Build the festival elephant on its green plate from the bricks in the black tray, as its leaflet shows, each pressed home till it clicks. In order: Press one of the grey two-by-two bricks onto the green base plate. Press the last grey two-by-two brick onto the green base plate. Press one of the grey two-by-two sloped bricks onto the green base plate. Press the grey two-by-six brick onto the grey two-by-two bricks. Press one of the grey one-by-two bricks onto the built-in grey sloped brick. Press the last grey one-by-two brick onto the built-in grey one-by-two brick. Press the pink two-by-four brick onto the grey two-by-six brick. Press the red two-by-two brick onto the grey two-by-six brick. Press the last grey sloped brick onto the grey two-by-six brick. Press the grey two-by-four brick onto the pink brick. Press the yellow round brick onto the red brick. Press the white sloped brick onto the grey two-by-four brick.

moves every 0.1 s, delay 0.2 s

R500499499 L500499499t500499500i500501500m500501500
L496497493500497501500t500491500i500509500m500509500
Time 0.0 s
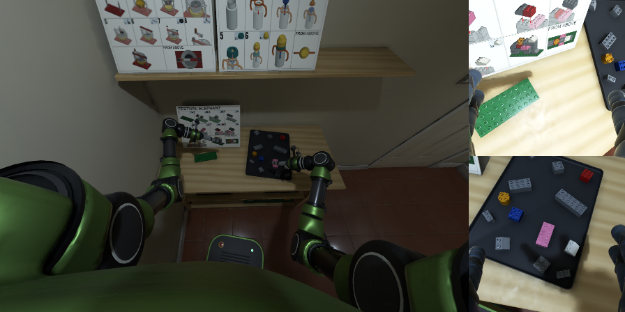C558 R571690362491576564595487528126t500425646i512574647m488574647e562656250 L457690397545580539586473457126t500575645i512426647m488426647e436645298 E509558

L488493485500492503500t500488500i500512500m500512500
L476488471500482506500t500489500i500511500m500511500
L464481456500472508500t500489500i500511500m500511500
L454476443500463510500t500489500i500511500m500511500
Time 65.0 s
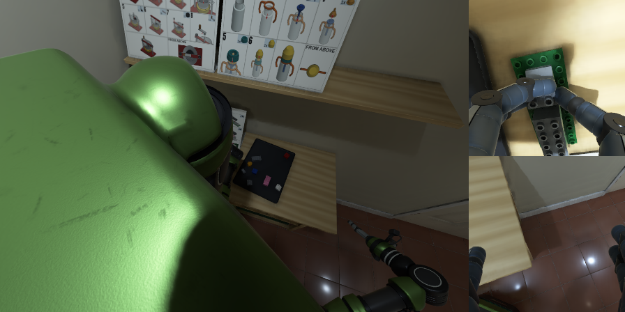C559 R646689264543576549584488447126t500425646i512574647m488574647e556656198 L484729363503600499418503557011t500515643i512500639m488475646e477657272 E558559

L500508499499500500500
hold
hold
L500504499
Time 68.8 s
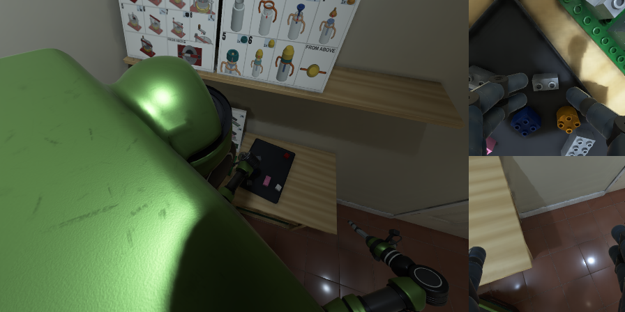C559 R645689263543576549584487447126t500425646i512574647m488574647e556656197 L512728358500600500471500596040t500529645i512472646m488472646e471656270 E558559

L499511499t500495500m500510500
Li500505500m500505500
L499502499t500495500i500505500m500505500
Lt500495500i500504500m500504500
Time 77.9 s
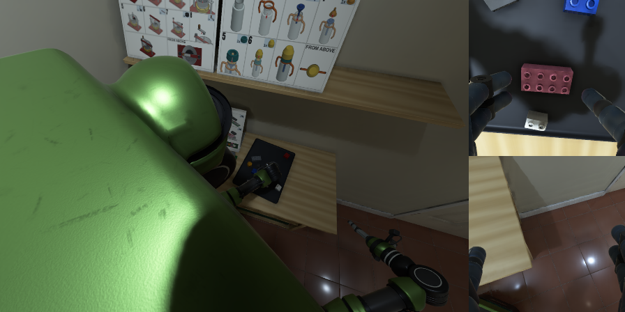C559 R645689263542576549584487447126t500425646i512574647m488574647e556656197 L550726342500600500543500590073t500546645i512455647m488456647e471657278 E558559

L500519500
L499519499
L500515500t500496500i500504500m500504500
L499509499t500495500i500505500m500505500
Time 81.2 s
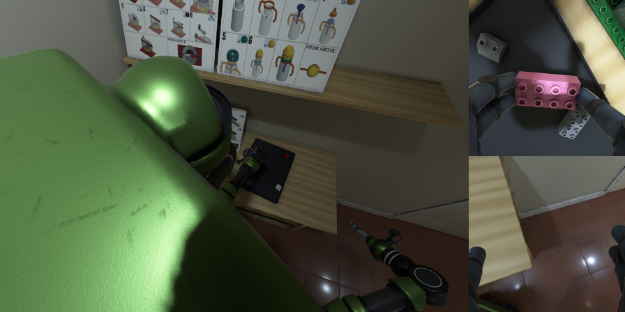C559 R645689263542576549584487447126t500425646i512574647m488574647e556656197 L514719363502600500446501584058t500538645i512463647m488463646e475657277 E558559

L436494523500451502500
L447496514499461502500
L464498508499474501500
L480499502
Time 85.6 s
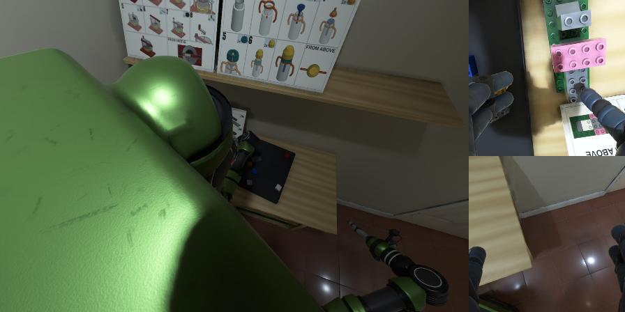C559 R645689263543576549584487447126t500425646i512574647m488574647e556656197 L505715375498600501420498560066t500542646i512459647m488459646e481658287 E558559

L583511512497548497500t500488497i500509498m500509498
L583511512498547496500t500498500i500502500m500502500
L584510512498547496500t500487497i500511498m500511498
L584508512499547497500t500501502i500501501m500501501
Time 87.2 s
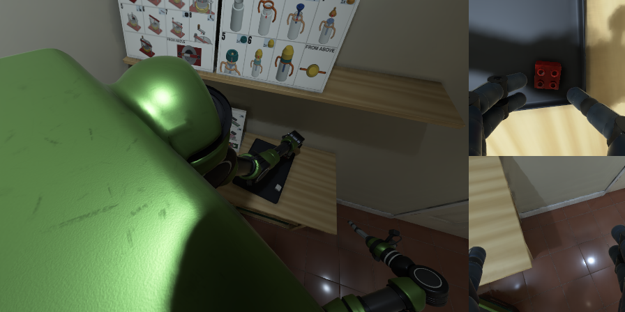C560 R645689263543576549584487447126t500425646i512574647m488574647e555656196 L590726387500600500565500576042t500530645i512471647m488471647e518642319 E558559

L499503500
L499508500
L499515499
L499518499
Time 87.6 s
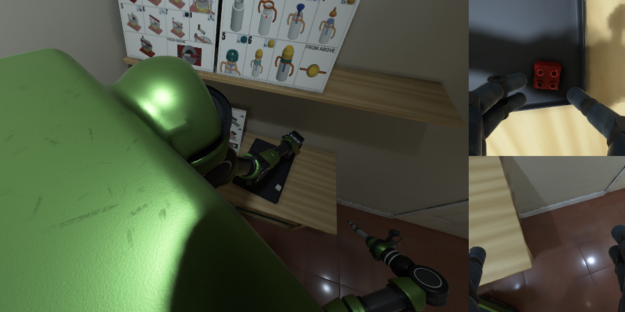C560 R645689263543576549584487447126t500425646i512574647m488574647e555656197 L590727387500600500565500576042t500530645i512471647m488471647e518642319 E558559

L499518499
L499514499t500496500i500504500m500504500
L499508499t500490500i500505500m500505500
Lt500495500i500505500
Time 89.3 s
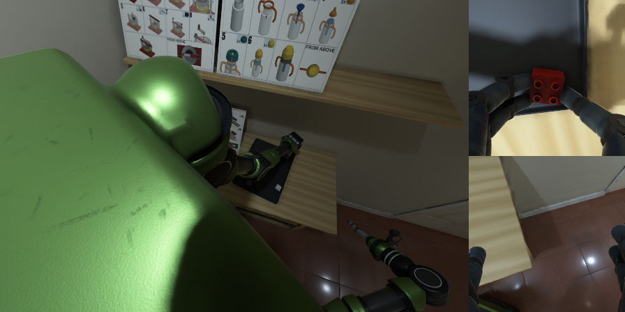C560 R645689263543576549584487447126t500425646i512574647m488574647e555656197 L590727388500600500565500576026t500521644i512478646m488478646e518642319 E558559

hold
L499499499
hold
L495498499500498500500
L489496499499495501500
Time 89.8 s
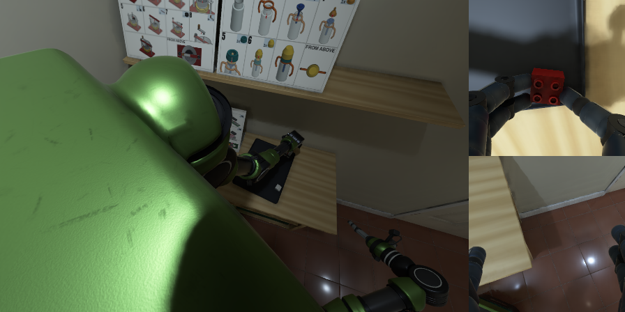C560 R645689263543576549584487447126t500425646i512574647m488574647e555656197 L590726387500600500565500576026t500521644i512478646m488478646e517642319 E558559

L474494499498486501500
L455492498497475501500
L437491498496465500500
L425491497496459500500
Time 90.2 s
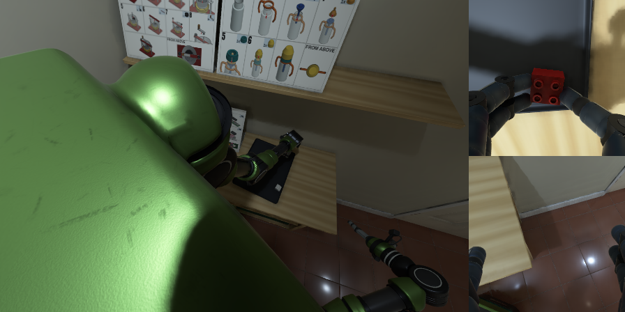C560 R645689263542576549584487447126t500425646i512574647m488574647e555656197 L585725387500600498558501581026t500521644i512478646m488478646e516643318 E558559

L419491497497455501500
L417492496498453501500
L417492496499452502500
L417492496499451502500
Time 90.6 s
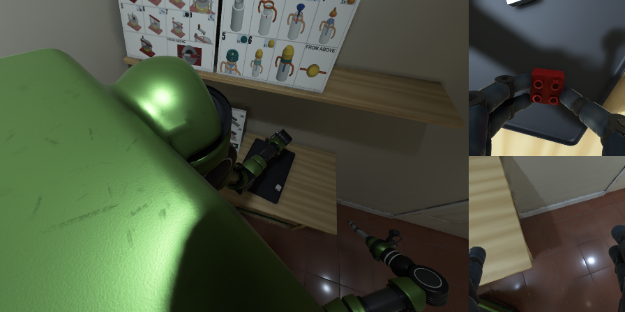C560 R645689263543576549584487447126t500425646i512574647m488574647e555656197 L560722386502600494512505599026t500521644i512478646m488478646e500652308 E558559

L417491496500450503500
L417491496500449503500
L417491495501449503500
L417492495501450503500
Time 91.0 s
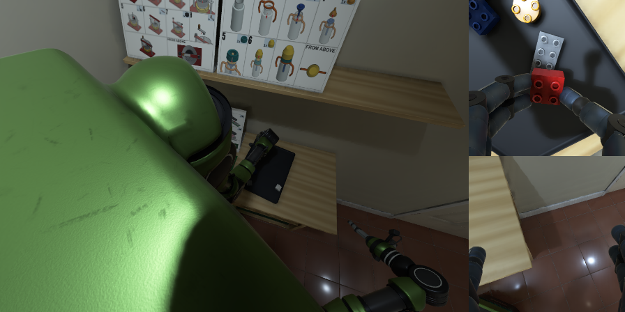C560 R645689263542576549584487447126t500425646i512574647m488574647e555656197 L534720385503600495459506591026t500521644i512478646m488478646e491656300 E558559

L417493493502452503500
L419495492502454504500
L428497491502460504500
L443498491501469503500
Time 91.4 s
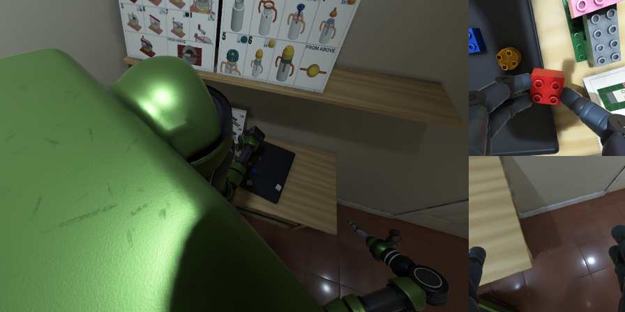C560 R645689263542576549584487447126t500425646i512574647m488574647e556656197 L508717383503600499418503557026t500521644i512478646m488478646e485657295 E558559

L462499494501480503500
L479499496500489502500
hold
hold
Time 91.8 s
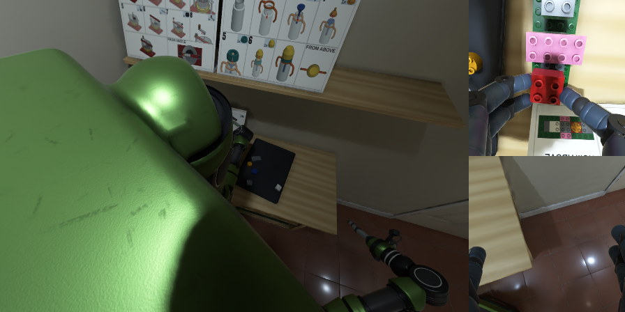C559 R645689263543576549584487447126t500425646i512574647m488574647e556656197 L494717381501600500406501533026t500521644i512478646m488478646e483657294 E558559

Lt500479492i500519493m500519493
hold
L500500499
L500501500
L501502500
L501506500
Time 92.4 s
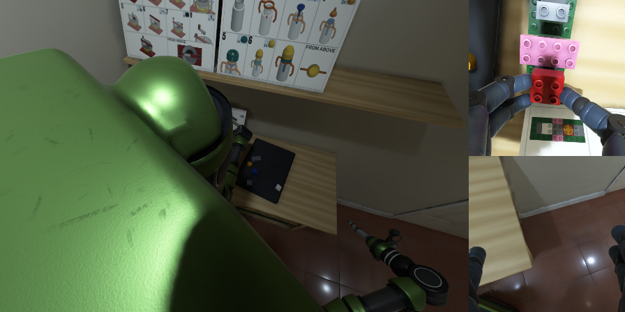C559 R645689263543576549584487447126t500425646i512574647m488574647e556656197 L492717381500600500405500531026t500521644i512478646m488478646e483657294 E558559

L500510500
L499512499
L499512499
L499510498
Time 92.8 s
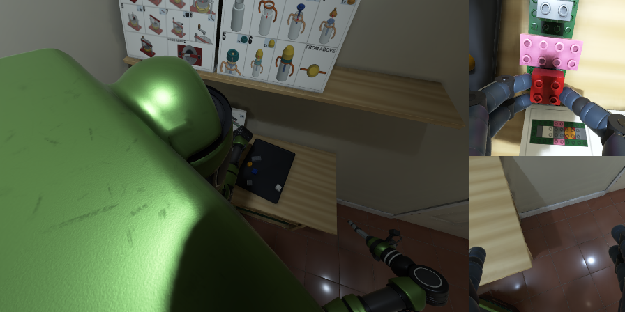C560 R645689263543576549584487447126t500425646i512574647m488574647e556656197 L493720381500600500405500531026t500521644i512478646m488478646e483657294 E558559

L499509498
L499509499
L500511499
L500511499
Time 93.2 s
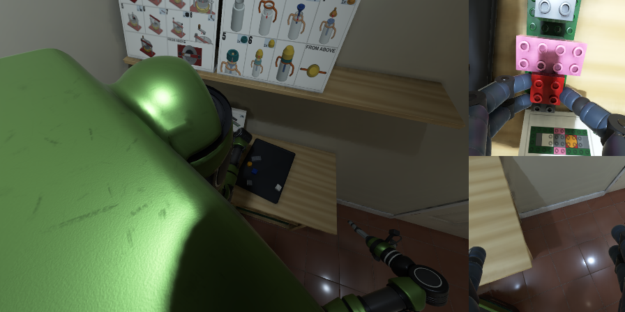C559 R645689263543576549584487447126t500425646i512574647m488574647e556656197 L493723381500600500405500531026t500521644i512478646m488478646e483657294 E558559

L499513499
hold
Lt500476490
Lt500475489i500519494m500519494
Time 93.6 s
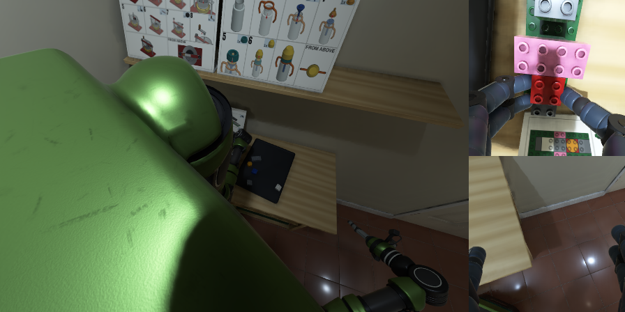C559 R645689264543576549584488447126t500425646i512574647m488574647e556656198 L493725382500600500405500531025t500521644i512479646m488479645e483657296 E558559

Li500520493
Lt500474488m500520493
hold
L500507499
L500502499i500521493m500521493
L499500499500500500500t500486495i500511497m500511497
L499500499t500499500i500501500m500501500
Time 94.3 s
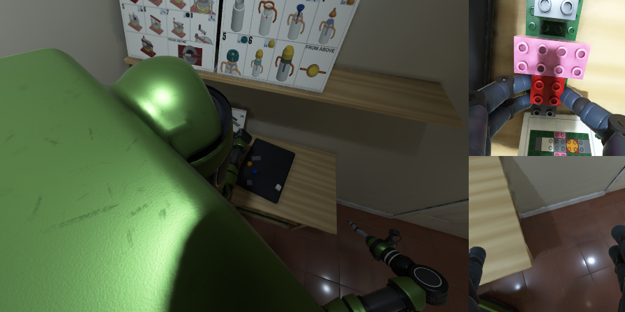C559 R645689264543576549584488447126t500425646i512574647m488574647e556656198 L493724382500600500405500530025t500521644i512479645m488479645e483657296 E558559

Lt500501500i500499500m500499500
Lt500502500i500498500m500498500
hold
hold
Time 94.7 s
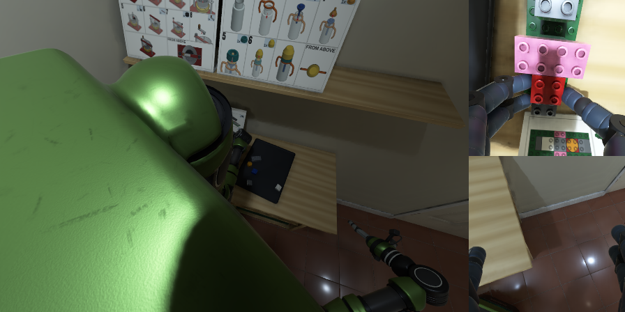C559 R645689263543576549584487447126t500425646i512574647m488574647e556656197 L493724381500600500405500530030t500523644i512477646m488477646e483657294 E558559

L499496499t500502500i500497500m500497500
L500490499t500503500
L503480495500504500500
L510471487500510501500t500503500i500498500m500498500
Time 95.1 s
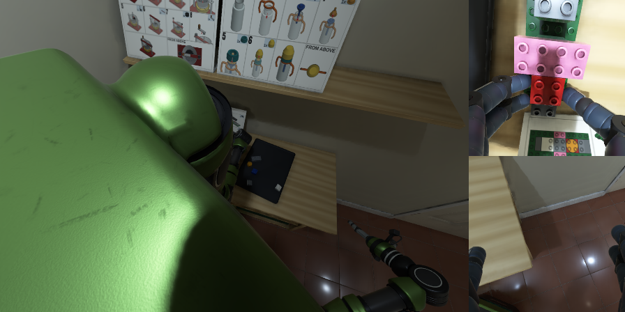C560 R645689263543576549584487447126t500425646i512574647m488574647e556656197 L492724381500600500405500530034t500525644i512475646m488474646e483657294 E558559

L521471472500522501500t500503501i500498501m500498501
L533480454500536501500i500498501
L541494438500549499500t500502501m500498501
L544508429500558498500i500499500m500499500
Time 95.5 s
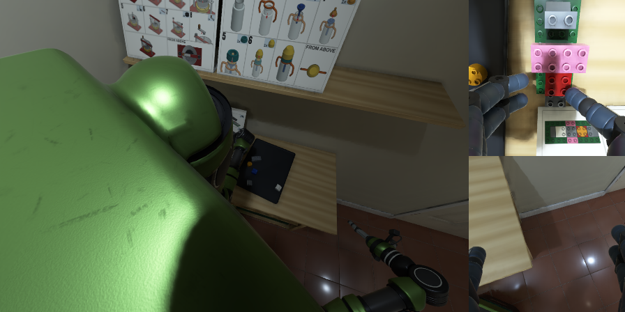C560 R645689263543576549584487447126t500425646i512574647m488574647e556656196 L498716374499600501412499548040t500529645i512472647m488472646e480658286 E558559

L544518426500562497500
L543525426500563498500
L538527434500556499500
L530525447500545500500
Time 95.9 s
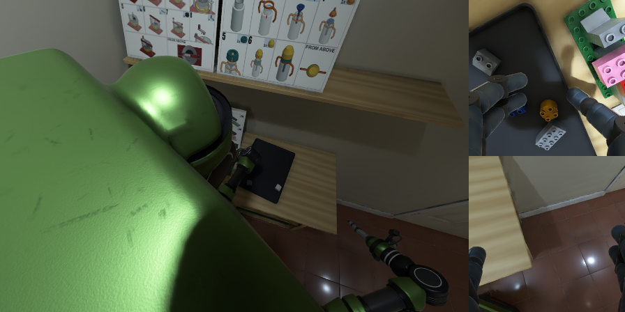C559 R645689263543576549584487447126t500425646i512574647m488574647e556656197 L511718356500600500452500588041t500530645i512471647m488471647e471656272 E558559

L520519464499531500500
L511511480
L504505491499508499500
hold
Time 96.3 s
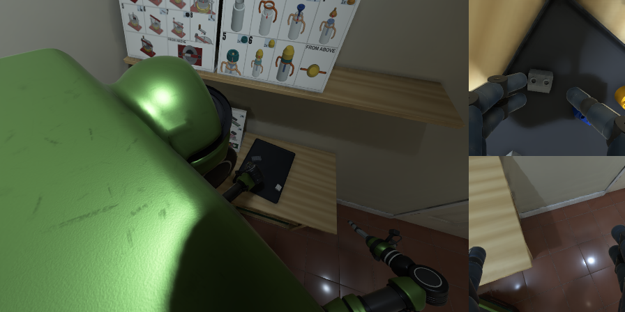C559 R645689263543576549584487447126t500425646i512574647m488574647e556656197 L520726340499600500498500600041t500530645i512471647m488471646e459653265 E558559

hold
L500500499
hold
L500501500
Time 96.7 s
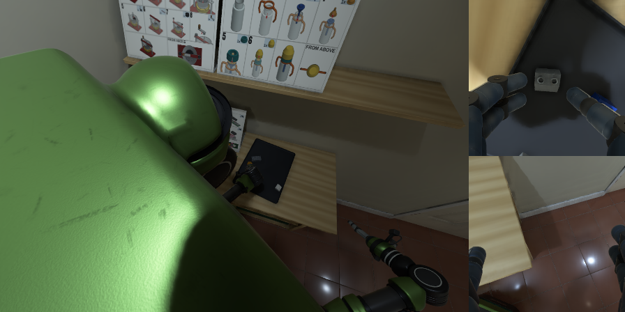C559 R645689263543576549584487447126t500425646i512574647m488574647e556656197 L521726338500600500502500600041t500530645i512471647m488471646e457653265 E558559

L500504500
L500509500
L500515500
L499519500
L499519500
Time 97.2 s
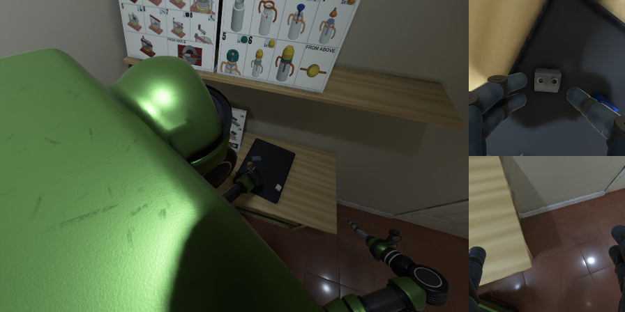C559 R645689263542576549584487447126t500425646i512574647m488574647e556656197 L521728338500600500502500600041t500530645i512471647m488471646e458653265 E558559

L499515500t500496500i500504500m500504500
L499509499t500495500i500505500m500505500
Lt500495500i500505500
Lt500495500i500505500m500505500
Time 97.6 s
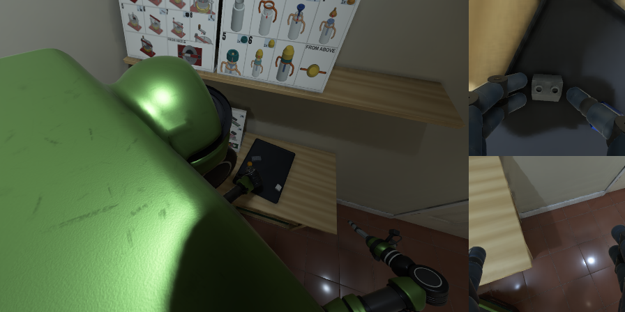C559 R645689263543576549584487447126t500425646i512574647m488574647e556656197 L521734338500600500502500600039t500528645i512473647m488473646e459654266 E558559

Lt500495500i500505500m500505500
L499500500i500505500m500505500
Lt500495498i500504499m500503499
Lt500485494i500512496m500511496
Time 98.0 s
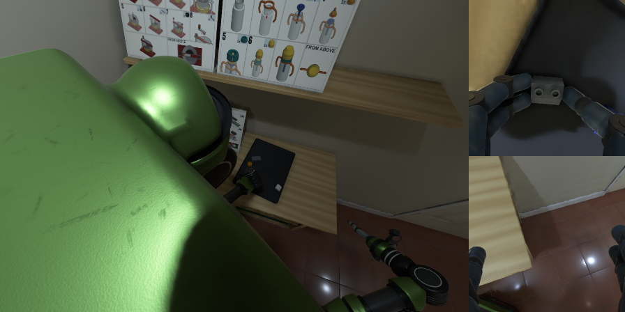C559 R645689263543576549584487447126t500425646i512574647m488574647e556656197 L521734338500600500502500600029t500523646i512478647m488477647e459654266 E558559

L499499500t500476489i500518493m500518493
L499493500t500479491i500517494m500516494
L499486499t500479491i500518493m500518494
L499479499i500519493
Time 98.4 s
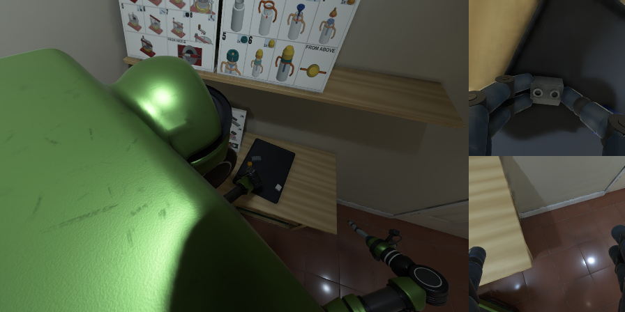C559 R645689263542576549584487447126t500425646i512574647m488574647e556656197 L521734338500600500502500600026t500521644i512478647m488478646e459653266 E558559

L499476499t500479491m500519493
L499481499
hold
hold
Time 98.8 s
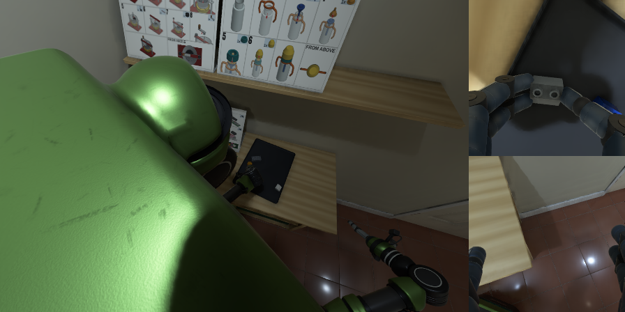C559 R645689263543576549584487447126t500425646i512574647m488574647e556656197 L521728338500600500502500600026t500521644i512478647m488478646e458653265 E558559

hold
hold
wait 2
L497496506500496501500
L494492515500490501500
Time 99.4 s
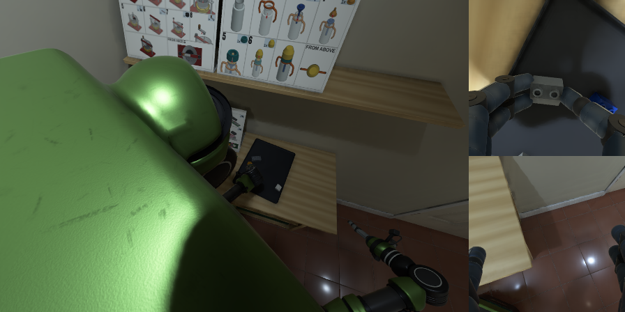C559 R645689263543576549584487447126t500425646i512574647m488574647e556656197 L521727338500600500502500600026t500521644i512478647m488478646e458653265 E558559

L486485532500477501500
L478481548500466500500
L472477561501457499500
L468476568501452499500
